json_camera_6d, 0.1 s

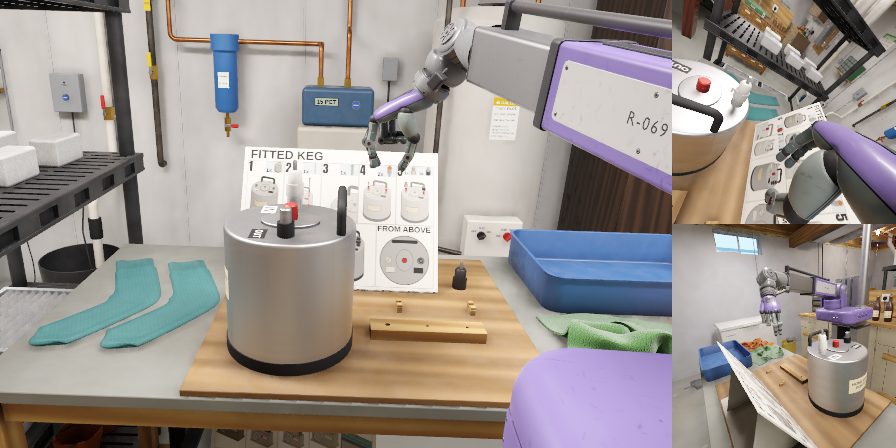R 94 -111 931, -3 95 32, -89 -17 42, 36, tips 16 22 122, 24 73 123, 7 73 123, -9 31 78, -18 32 70. Base. Camera 490, 3 -95 -32
{"arm": {"position": [0.094, -0.111, 0.931], "rotation": [-0.452, 0.268, -0.851, -0.891, -0.169, 0.420], "gripper": 0.036, "thumb": [0.016, 0.022, 0.122], "index": [0.024, 0.073, 0.123], "middle": [0.007, 0.073, 0.123], "ring": [-0.009, 0.031, 0.078], "little": [-0.018, 0.032, 0.070]}, "base": [0.000, 0.000, 0.000]}

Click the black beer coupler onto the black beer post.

{"arm": {"position": [0.141, -0.091, 0.960], "rotation": [-0.526, 0.255, -0.811, -0.850, -0.191, 0.491], "gripper": 0.036, "thumb": [0.016, 0.022, 0.122], "index": [0.024, 0.072, 0.123], "middle": [0.007, 0.073, 0.123], "ring": [-0.009, 0.031, 0.078], "little": [-0.018, 0.032, 0.071]}, "base": [0.000, 0.000, 0.000]}
